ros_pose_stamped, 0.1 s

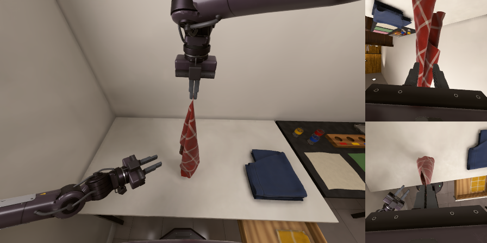R 508 -34 1391, 0 0 -100, -10 -100 0, 2. L 398 111 1136, 56 -79 -27, 82 58 0, 28. Base. Head 0 46. Camera 136 3 1646, 70 0 -72, 0 -100 0
right_pose: {position: {x: 0.5082, y: -0.0337, z: 1.3909}, orientation: {x: 0.999, y: -0.049, z: -0.001, w: 0.000}}
right_gripper: {position: 0.0019}
left_pose: {position: {x: 0.3975, y: 0.1113, z: 1.1356}, orientation: {x: 0.367, y: 0.707, z: -0.277, w: 0.538}}
left_gripper: {position: 0.0280}
base: {forward: 0.0000, left: 0.0000, turn_left: 0.000}
head: {pan: 0.001, tilt: 0.799}

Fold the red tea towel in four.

right_pose: {position: {x: 0.5044, y: -0.0341, z: 1.3894}, orientation: {x: 1.000, y: 0.025, z: -0.001, w: 0.001}}
right_gripper: {position: 0.0036}
left_pose: {position: {x: 0.3982, y: 0.1113, z: 1.1346}, orientation: {x: 0.384, y: 0.697, z: -0.292, w: 0.530}}
base: {forward: -0.0002, left: -0.0001, turn_left: 0.000}
head: {pan: 0.001, tilt: 0.800}
